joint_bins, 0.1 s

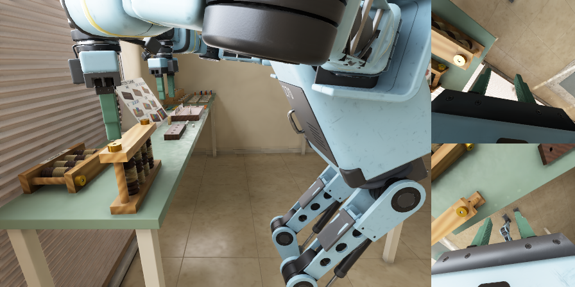R joints 125 30 -84 96 97 -99 86, 510 -126 1012, 0 -1 -100, -33 -95 1, 50. L joints 125 58 -84 103 -83 101 -111, 497 324 1012, 1 0 -100, -40 92 -1, 50. Torso joints 396. Base. Camera 301 716 1109, 5 -95 -32, -100 -4 -5

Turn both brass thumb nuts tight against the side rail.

128 129 128 128 128 128 128 115 128 129 128 129 128 128 128 116 128 128 128 128
